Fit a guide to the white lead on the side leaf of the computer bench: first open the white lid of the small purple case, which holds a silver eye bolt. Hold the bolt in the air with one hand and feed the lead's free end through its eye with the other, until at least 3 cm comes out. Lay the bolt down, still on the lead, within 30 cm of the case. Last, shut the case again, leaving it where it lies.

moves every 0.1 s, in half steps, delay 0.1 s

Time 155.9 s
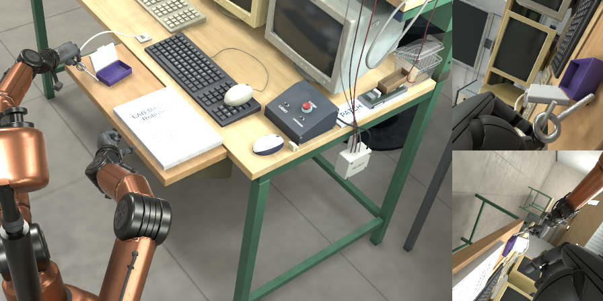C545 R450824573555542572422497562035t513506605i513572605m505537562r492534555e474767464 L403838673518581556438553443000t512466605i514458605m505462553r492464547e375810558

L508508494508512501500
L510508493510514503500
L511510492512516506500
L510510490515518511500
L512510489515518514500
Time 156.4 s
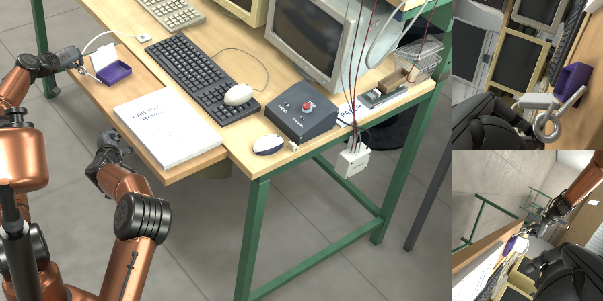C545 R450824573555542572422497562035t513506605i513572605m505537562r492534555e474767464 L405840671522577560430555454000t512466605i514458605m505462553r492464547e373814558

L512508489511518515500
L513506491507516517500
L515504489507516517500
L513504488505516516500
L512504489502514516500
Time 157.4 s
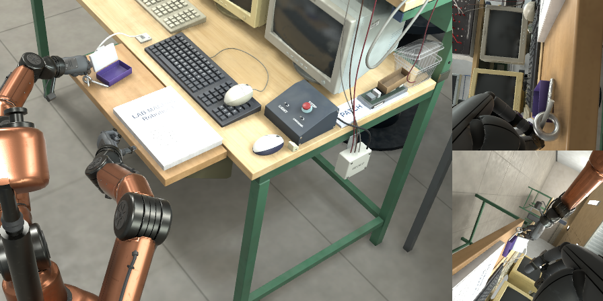C545 R450824573556542572422497562035t513506605i513572605m505537562r492534555e474767464 L411843666519575563409538483000t512466605i514458605m505462553r492464547e376815559

hold
L498500501500498497500
L497500502500496497500
L498502504502496496500
L496502505504494495500
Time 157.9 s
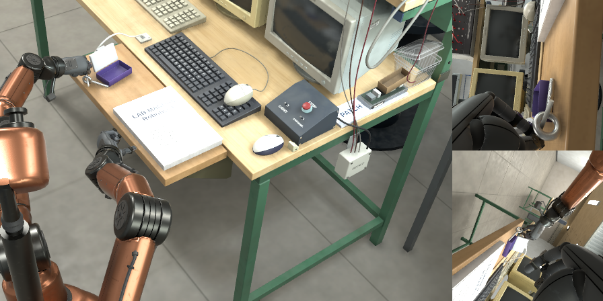C545 R450824573556542572422497562035t513506605i513572605m505537562r492534555e474767464 L410843667519575564410539482000t512466605i514458605m505462553r492464547e375815559

L494504505502494493500
L494500505501494494500
L496500505501494494500
L498500504
L498502501502498499500
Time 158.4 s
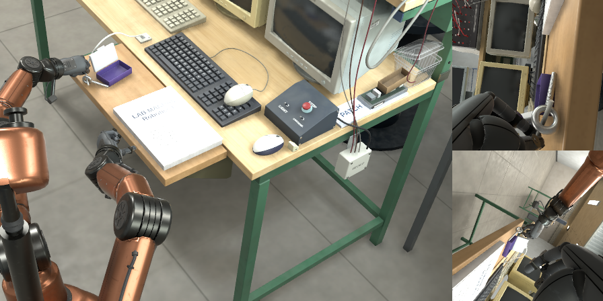C545 R450824573555542572422497562035t513506605i513572605m505537562r492534555e474767464 L409844668520573566413544478000t512466605i514458605m505462553r492464547e373816559

hold
hold
hold
L500498497500504503500
L502498493499506506500
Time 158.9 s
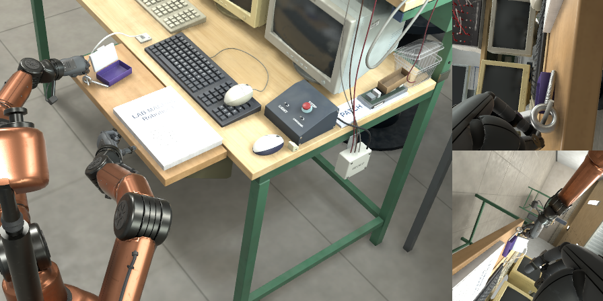C545 R450824573555542572422497562035t513506605i513572605m505537562r492534555e474767464 L409844669519572567414545477000t512466605i514458605m505462553r492464547e373816559

L504500492500508507500
L504500492499510508500
L504500492499510508500
L504498492499508506500
hold
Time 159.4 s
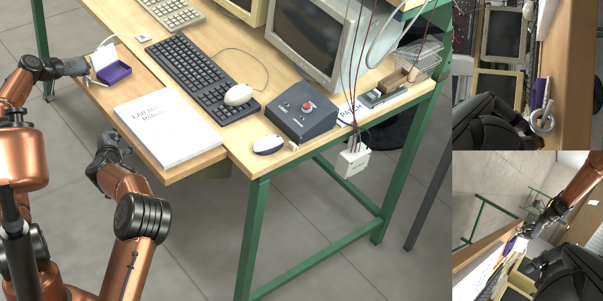C545 R450824573556542572422497562035t513506605i513572605m505537562r492534555e474767464 L410844667520574565409539484000t512466605i514458605m505462553r492464547e375816559

hold
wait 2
L500500500t502485494i503515493
Lt502490496i502509496m500500502r500501502
Lt501501499i500498499m500500505r500502505
Lt500508500i498490500m500502507r500502506
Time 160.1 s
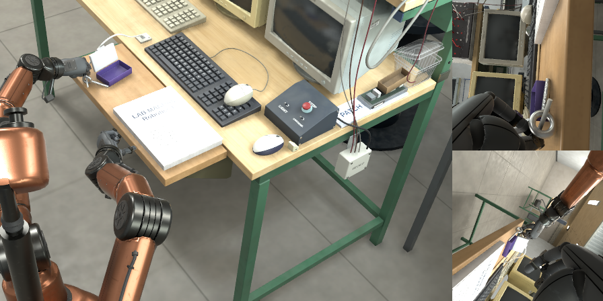C545 R450824573556542572422497562035t513506605i513572605m505537562r492534555e474767464 L410844666520574564409538485000t512466604i514458605m505462553r492464547e375816559

Lt500509500i498489500m500501507r500502506
Lt500509500i498490500m500501504r500500504
Li499496500m500500502
Lt500501500m500500501
Li500501500
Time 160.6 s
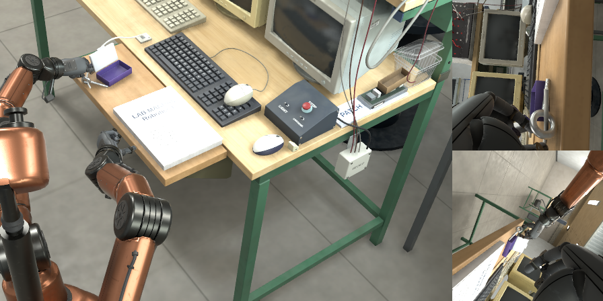C545 R450824573556542572422497562035t513506605i513572605m505537562r492534555e474767464 L410844666520574564409538485008t512476604i513446605m505464561r492466555e376816560

Lt500498500
hold
hold
L500490500
L499482498
L498478494497494500500
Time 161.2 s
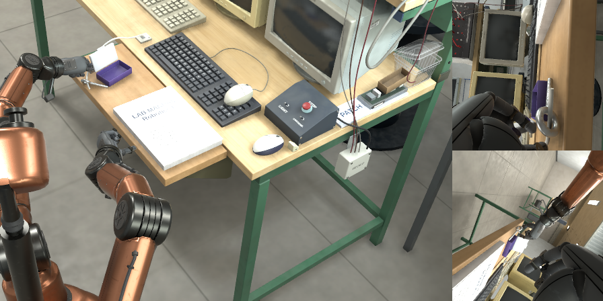C545 R450824573556542572422497562035t513506605i513572605m505537562r492534555e474767464 L410843666520574564409538485007t513474604i513447605m505464562r492466555e376815560

L497478490490488497500
L495478484485482493500
L495482479482478493500
L494490472483476490500
L496500464483474487500
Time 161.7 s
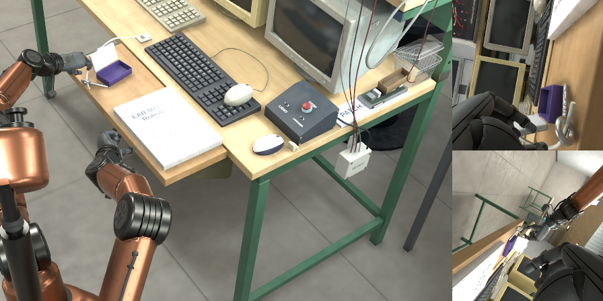C545 R450824573556542572422497562035t513506605i513572605m505537562r492534555e474767464 L409838662514580558414539467007t513474604i513447605m505464562r492466555e371805555

L498506460483476487500
L498510460485478489500
L497514465485480489500
L495516474488482491500
L498520487494490495500
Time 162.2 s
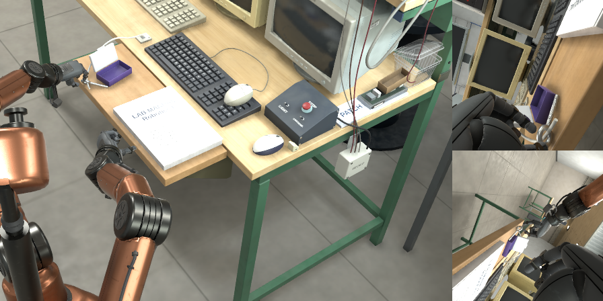C545 R450824573556542572422497562035t513506605i513572605m505537562r492534555e474767464 L408841652512587548428541444007t513474604i513447605m505464562r492466555e365792546

L502520496
L501514502
hold
hold
hold
L501498504
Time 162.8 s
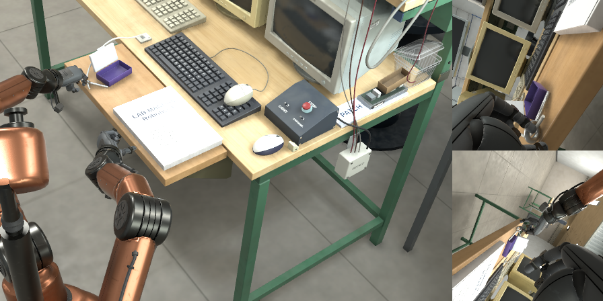C545 R450824573555542572422497562035t513506605i513572605m505537562r492534555e474767464 L407845651512588547430541441007t513474604i513447605m505464562r492466555e363793545

L501498512
L502498513
L501496512
L501496512
L503496510
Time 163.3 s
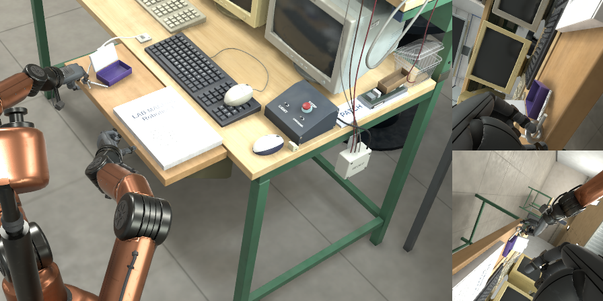C545 R450824573556542572422497562035t513506605i513572605m505537562r492534555e474767464 L408844654512588547430541441007t513474604i513447605m505464562r492466555e365794547

L501498512
L501498512
L501498512
L502498509
L502498506
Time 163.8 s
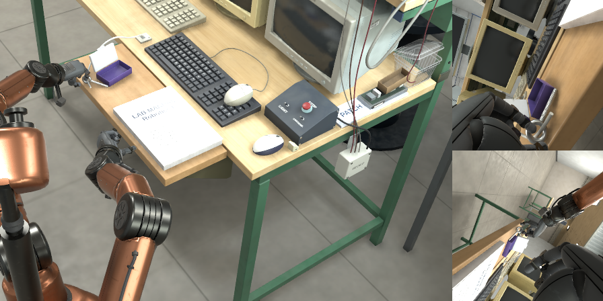C545 R450824573556542572422497562035t513506605i513572605m505537562r492534555e474767464 L408844657512588547430541441007t513474604i513447605m505464562r492466555e368796550

hold
hold
hold
R510498483t500488500i500513500 L504480495
R521498465t500487500 L509462488499498498500t500501500i500499500
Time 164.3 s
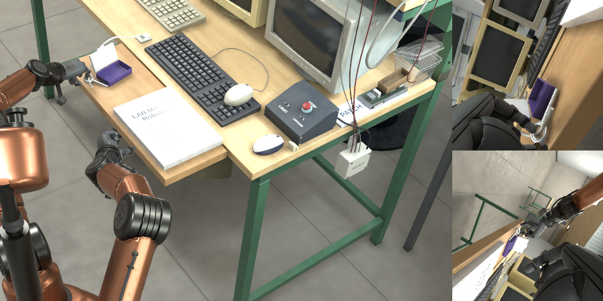C545 R450824573556542572422497562035t513506605i513572605m505537562r492534555e474767464 L408844658512588547430541441007t513474604i513447605m505464562r492466555e369796550

R525496457 L513466491497488492500
R526496458 L513482498497476485500
R525498459 L514494502494470482500
R525498459e525488467 L517494503494468482500
R525496459e524490468 L518494504496468481500
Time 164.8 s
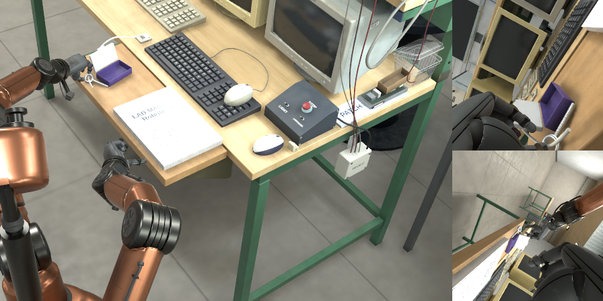C545 R456824562555542572422497562054t513494604i513585605m505537562r492534555e480763455 L411838657513588546444545430008t512475604i513446605m505464562r492466555e371789547

R526496461e520488466 L518498504495468479500
R523498461e516488464 L516498505495468479500
R525498459e514490462 L518496504496468481500
R526498458e514490462 L518496504494468482500
R523498461e513490463 L518498504493468480500
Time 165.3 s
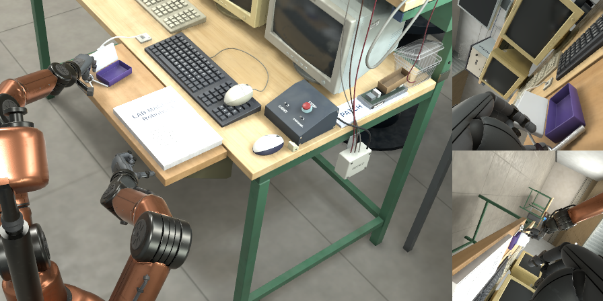C545 R463823551556542572422497562054t513494604i513585605m505537562r492534555e485760445 L417837658516588546477548415008t512475604i513446605m505464562r492466555e380783547

R513498478 L518496504495468479500
R502500493 L515498504496468481500
L516498505494470482500
L518498504494470482500
L518496504496468481500
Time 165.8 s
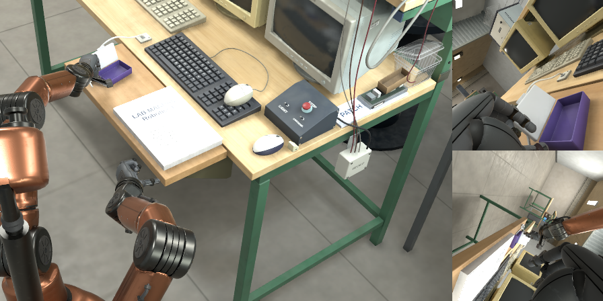C545 R466823546555542572422497562054t513494604i513585605m505537562r492534555e487758440 L421837659519587545512544411008t512475604i513446605m505464562r492466555e395778547

L518498504495468479500
L518500504493468480500
L518498504493468480500
L517498503495468479500
L515498504496468481500
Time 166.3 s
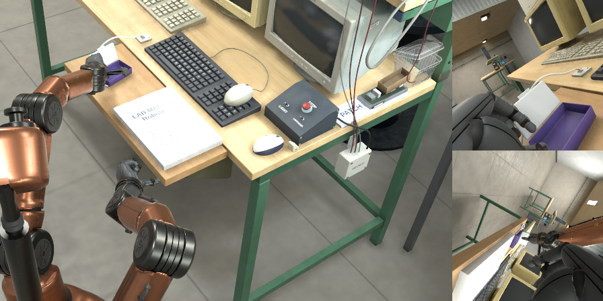C545 R466823546556542571422497562054t513494604i513585605m505537562r492534555e487758440 L426836660521586546546533418008t512475604i513446605m505464562r492466555e404780549

L515500504494468482500
L515502504493470480500
L515504507494472482500
L517506513497476485500
L519518519498486491500
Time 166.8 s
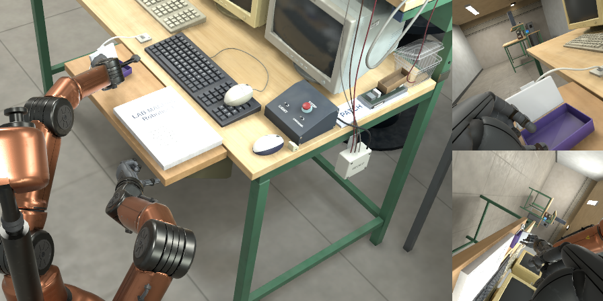C545 R466823546556542572422497562054t513494604i513585605m505537562r492534555e487758440 L430836662523585548573518434008t512475604i513446605m505464562r492466555e409785552

L517526523
L509520516
hold
hold
hold
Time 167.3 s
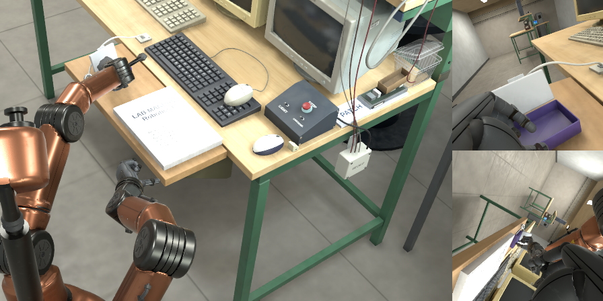C545 R466823546555543571422497562054t513494604i513585605m505537562r492534555e487758440 L434841666523584548577514438008t512475604i513446605m505464562r492466555e414794556

L502506503
L504514505500498500500t501496499i501504499
L506520505500496500500t500501500i500499500
L506518505t500496499i500503499
L502510503t501492498i501508498m500500498r500500498
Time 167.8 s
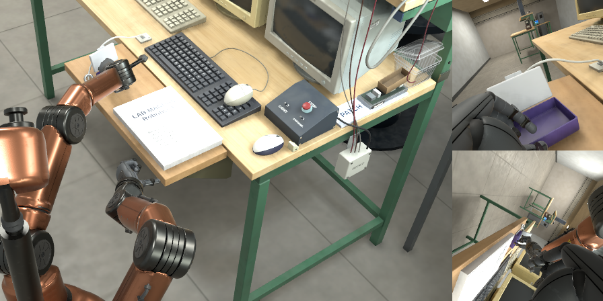C545 R466823546556542572422497562054t513494604i513585605m505537562r492534555e487758440 L435844667522584549578515439005t513474604i513448605m505464562r492466555e415796557

Lt501487496i501512496m500500497
Lt501490497i501509497r500500497
Lt499508503i499493503m500500502r500500502
Lt499510503i498491503m500500502
Lt499511503i498490503
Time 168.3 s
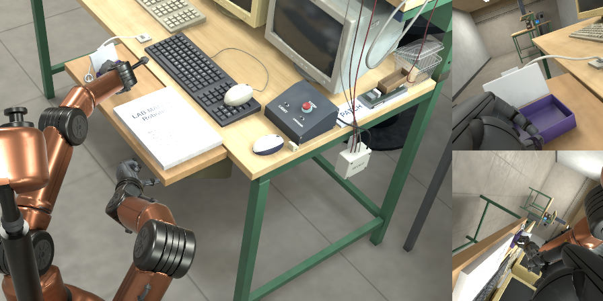C545 R466823546555542572422497562054t513494604i513585605m505537562r492534555e487758440 L435845667522584549578515440000t513467602i514454603m506464559r492466553e415797558

Lt500497501i500503501m500500501
Lt500493500i501506500
Lt500491499i501509499
Lt500492499i501508499
Li501506499
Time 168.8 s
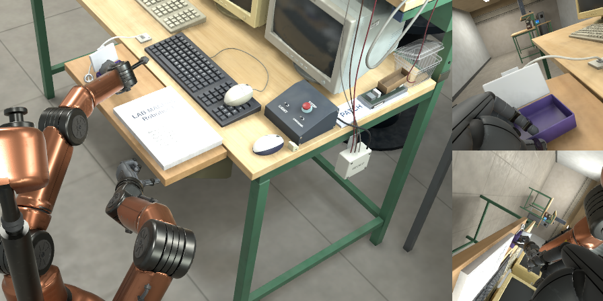C545 R466823546555542572422497562054t513494604i513585605m505537562r492534555e487758440 L435845667522584549578515440000t513469605i513452606m506464562r492466556e415797558

Lt501497499i501503499
Lt501493497i501507497m500500498r500500498
Lt501489495i502511495m500500497
Lr500500497
Li502511496m500500497
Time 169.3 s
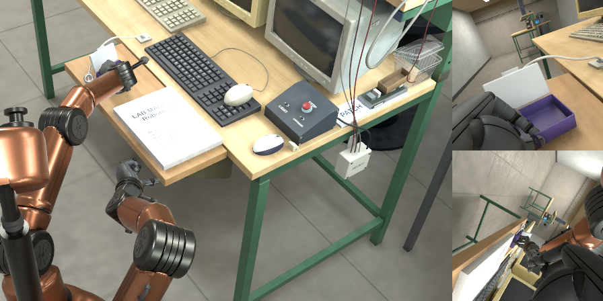C545 R466823546555542572422497562054t513494604i513585605m505537562r492534555e487758440 L435845667522584549578515440000t513466604i514455605m506464561r492466554e415797558

L505498496500506500500m500500497r500500498
L510498493500514500500r500500498
L512498489500518500500m500500497r500500498
L512500489500518500500
L512498489500520500500m500500497r500500498
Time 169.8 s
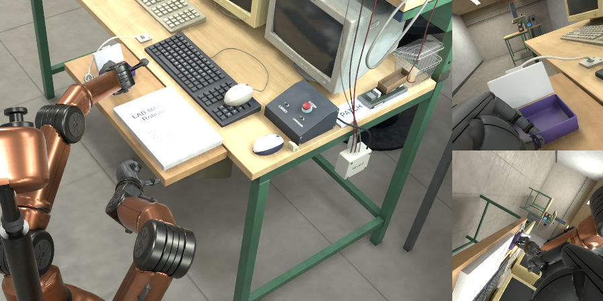C545 R466823546556542572422497562054t513494604i513585605m505537562r492534555e487758440 L437845666526584547573515433000t513466604i514455605m506464556r492466551e413794557

L511498487500520500500
L509500486500520500500
L509498486500520500500m500499499r500499498
L507498490500512500500
L502498496500504500500
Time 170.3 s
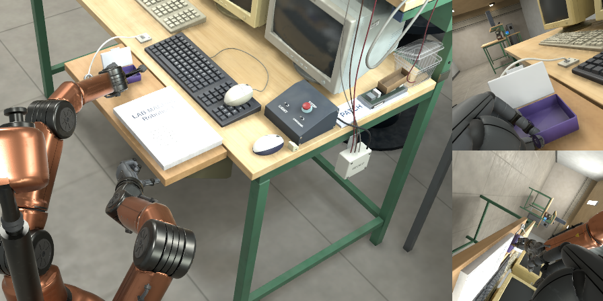C545 R466823546555542572422497562054t513494604i513585605m505537562r492534555e487758440 L440845662534584541559515421000t513466604i514455605m506463554r492466549e409789554

hold
Lr500499499
L500500500
L500500500500492500500
L502500499500486500500
L502498499500484500500
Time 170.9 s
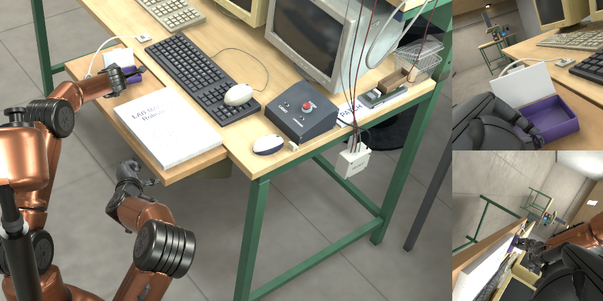C545 R466823546556542572422497562054t513494604i513585605m505537562r492534555e487758440 L440845662534584541560515421000t512466604i514455605m506463553r492464547e409788554

L502498499500484500500
L500500500500490500500
hold
L499498498
hold
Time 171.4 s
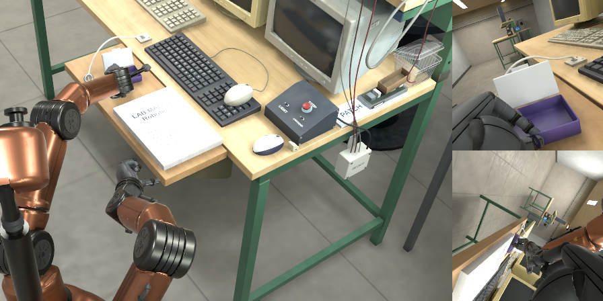C545 R466823546556543572422497562054t513494604i513585605m505537562r492534555e487758440 L440845662530584545567514428000t512466604i514455605m506463553r492464547e412790555

Lt503490497
Lt502493498i501508497
Lt500497499i500503499
Lt500501500i500499500
Lt500503500i500497500
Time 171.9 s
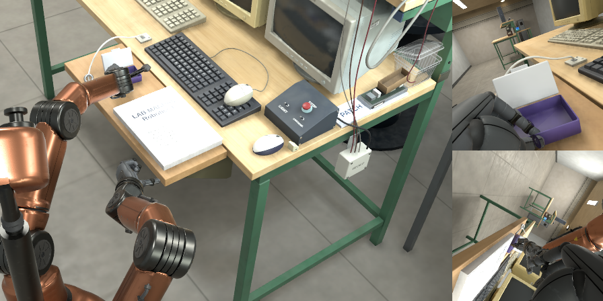C545 R466823546556542572422497562054t513494604i513585605m505537562r492534555e487758440 L440845662530584545567514428000t512466604i514455605m506463553r492464547e412789554

Lt500505500i500495500
Lt500509500i499491500m500500502r500501504
Lt500506500i499493500m500501506r500502505
Li499496500m500501504r500502506
Lr500501505
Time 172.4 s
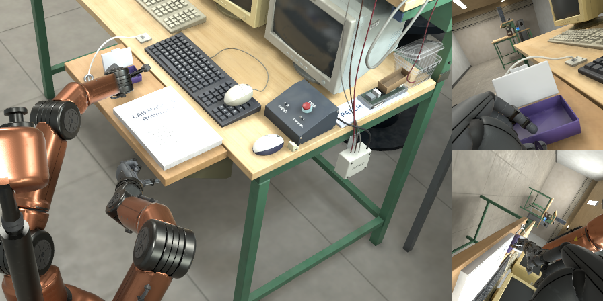C545 R466823546556542572422497562054t513494604i513585605m505537562r492534555e487758440 L440845662530584545567515428007t512474604i513447606m506463555r492465550e412789554

Lm500500502
Lr500500502
hold
Lm500500502
hold
Lm500500502
L500496500
L500480500m499500502
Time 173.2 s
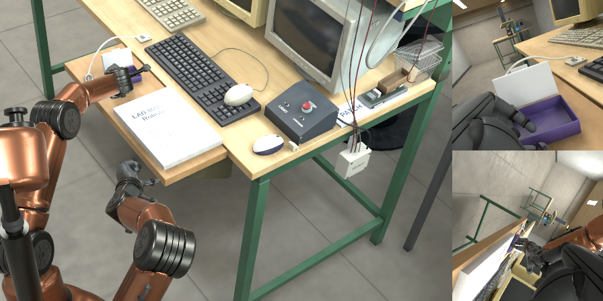C545 R466823546556542572422497562054t513494604i513585605m505537562r492534555e487758440 L440845662530584545567515428008t512475604i513446606m506464561r492466555e412789554

L498464501501500502500t501506501i500494500
L498460507502508509500t501518501i500482500
L498466511500516517500t500517500
L497472517501522522500
L497476520501524524500
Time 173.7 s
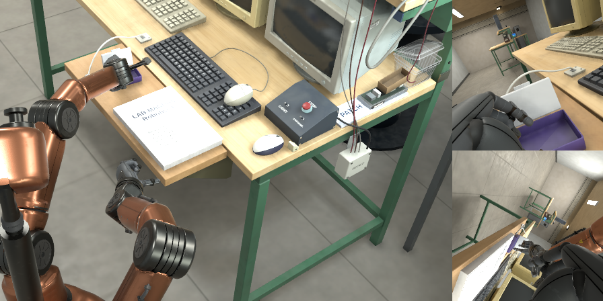C545 R466823546556542572422497562054t513494604i513585605m505537562r492534555e487758440 L440837663527586543562519424028t513488605i513432606m505464563r492466555e411788554

L495478521500526527500t500502500
L494478519500526527500
L494478519502528526500
L495476521502528526500
L497478520502526526500
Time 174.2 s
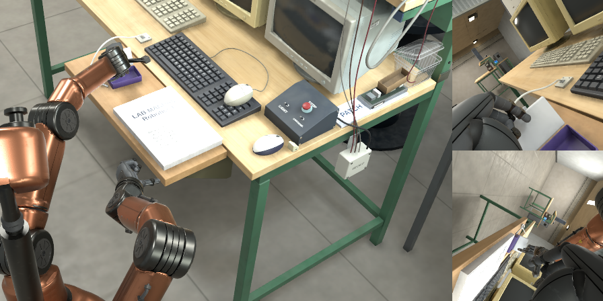C545 R466823546555543572422497562054t513494604i513585605m505537562r492534555e487758440 L439831669515591539535532412035t512493605i513428606m505464563r492466555e410793556

L497480520502524526500
L498486511502516516500
hold
hold
hold
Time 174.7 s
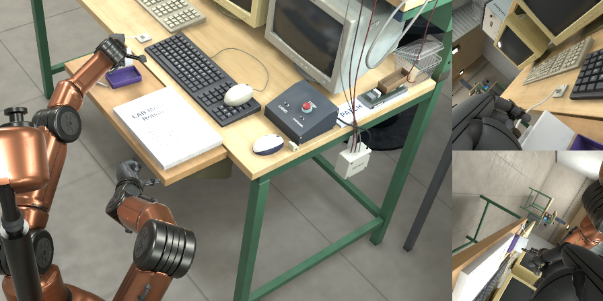C545 R466823546555543572422497562054t513494604i513585605m505537562r492534555e487758440 L438827672506592538513537408035t512493605i513428606m505464563r492466555e411798559

L500500500
Lt500505500i500494499m500499504r500500501
Lt500517498i501481495m499491518r499500511
Lt500529492i503472490m498462533r498479536
Lt500531486i505473488m498434525r497447540
Lt499522487i504479488m498435508r499424518
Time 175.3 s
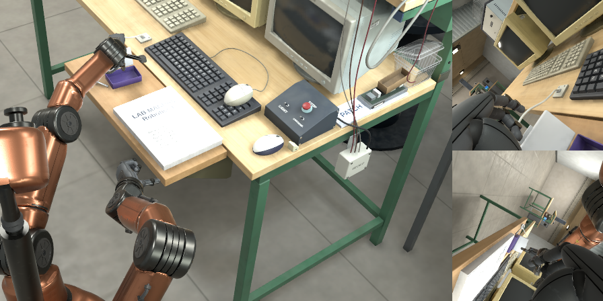C545 R466823546556542572422497562054t513494604i513585605m505537562r492534555e487758440 L438827672506592538513537408077t512515601i514406599m503444591r490460581e411798559

Lt500512490m501459494
hold
Lr500491494
L500502500t500498502i500503503m501502502r500500501
L502522499t500497502i500502501m500501500
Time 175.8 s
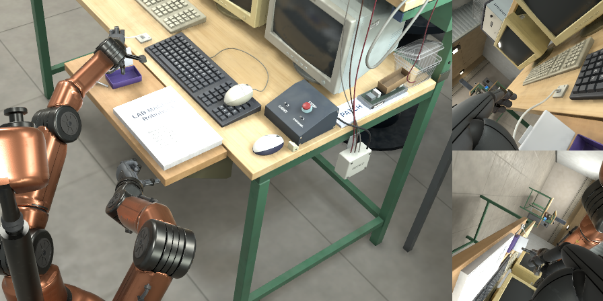C545 R466823546556542572422497562054t513494604i513585605m505537562r492534555e487758440 L438827672506592539513537408081t512531589i518390589m503390591r490390588e411798559

L502544499t500498502i500503502m500502502
L500550500t500497502
L500546500t500500501
L500536500t500497502i500501501
L498524501501498502500t500499501i500503503m500504504r500506504
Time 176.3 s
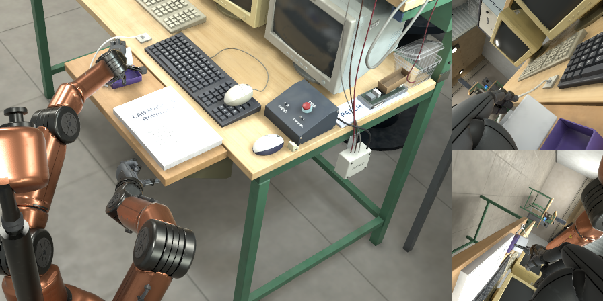C545 R466823546556543572422497562054t513494604i513585605m505537562r492534555e487758440 L438839672506592538513537408081t512528592i517393592m503392593r490392591e410799559

L500508500508498501500t500497503m500505504
L504496495516498501500t500494504i500509507m500507505r500506504
L506488488517498503500t500491506i500505504m500506504r500506504
L507490485517498503500t500491505i500507504m500505503e523464481
L505494486516498501500t500493504i500501500m500505503r500505503e524470482
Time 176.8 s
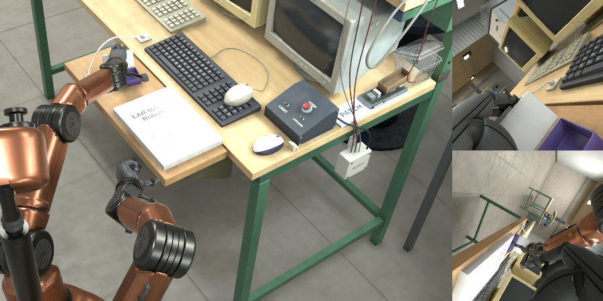C545 R466823546556542572422497562054t513494604i513585605m505537562r492534555e487758440 L439840672504588547514546412081t512522597i517399598m503399599r490399595e411795557

L503494488513498501500t500494503i500499499m500510505r500505503e517478485
L503496488511498502500t500495503m500505503r500505503
L505498489511498502500t500494503m500509504r500510504
L505500489510500500500m500504502r499505503
L507500490507500500500t500495502m500509501r499509502
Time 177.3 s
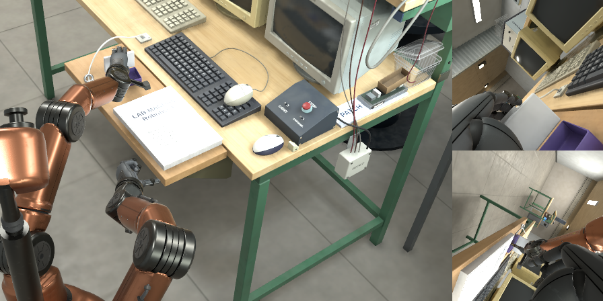C545 R466823546555542572422497562054t513494604i513585605m505537562r492534555e487759440 L440838668502581559515558420081t512512603i517400597m503410605r490409601e415789554

L507502490506500501500m500505500
L506502488506500501500t500491501m500505500r500510500
L505502489t500494501m500506500r500504500
L504502492t500490500r500504500
L504506492t500496500m500505500r500505500
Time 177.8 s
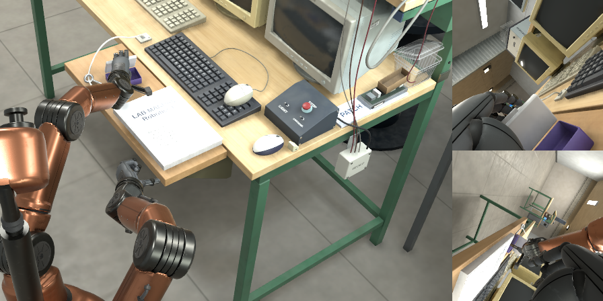C545 R466823546556542572422497562054t513494604i513585605m505537562r492534555e487759440 L441839666502578562514561422080t512502605i517400597m503419605r489419602e415787553

L504506492497500500500t500492500m500505500r500510500
L502506493t500497500m500505500r500504500
L502506493494500499500t500492500m500510500r500505500
L501506494489500498500t501500500i500502501m500501500r500490500
L501506494486500498500t500495500i500505503m500501500r500492500
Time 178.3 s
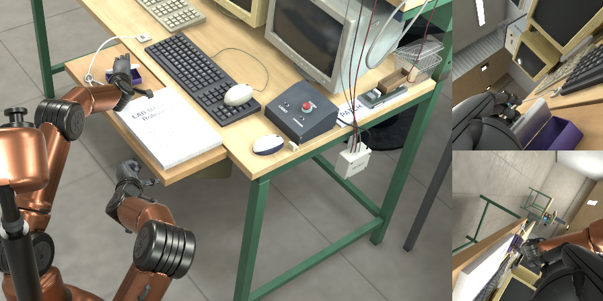C545 R466823546556542572422497562054t513494604i513585605m505537562r492534555e487759440 L442841664502581559515558420066t512493605i517400597m503429605r489427602e415787552

L500506497479502498500t500493499i500509506m500505500r500511500
L502506499470504497500t500491499i500510506m500505500r500510499
L503502500480504497500t500497500i500512505m500505500r500510499
L502500499493502498500t500497500i500513503m500505500r500505499
Lr500505500
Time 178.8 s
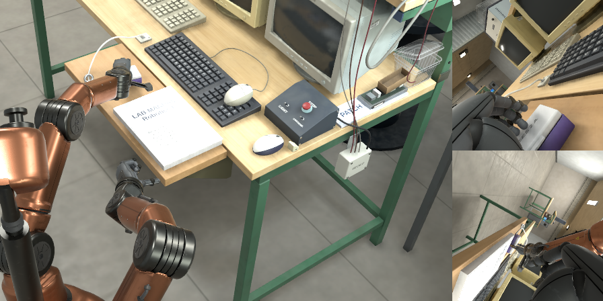C545 R466823546556542572422497562054t513494604i513585605m505537562r492534555e487759440 L442842663505589544514543411052t513486604i517411604m503432605r489432602e415787552

Li500513500m500505500
Li500512500m500505500
L500504500498500501500i500511500
Lt500501500i500504500m500501499r500499500
Lt500494499m500504499r501500500
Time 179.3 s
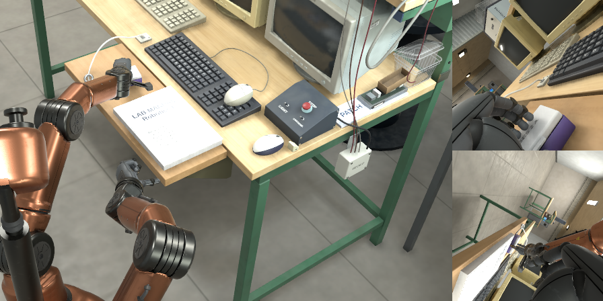C545 R466823546556542572422497562054t513494604i513585605m505537562r492534555e487759440 L443842663505590544514543411040t513484604i517431605m503433606r489437602e415787552

Lt501487498i500504500m500506499r500501500
Lt501483496i500507499m500508499r500501500
Li500507499
L500502497t501492498i500503500m500506499r500500501
L503496490t500505501i500496501m500502500r500496500
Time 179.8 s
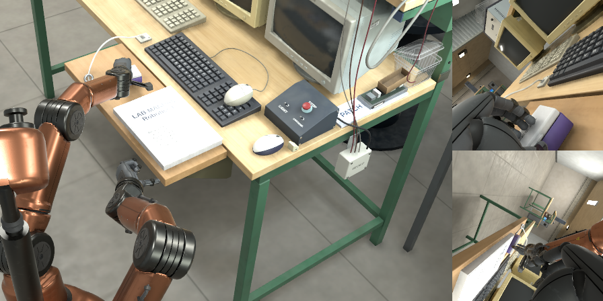C545 R466823545556542572422497562054t513494604i513585605m505537562r492534555e487759440 L443842663505590544514543411026t513474603i517438605m503433605r489437602e415787552

L505488486t499516502i500492501m500497500r500493500
L508478484t499519502i500491500m500494500r500492500
L507460485
L501446487m500497500
L493434478
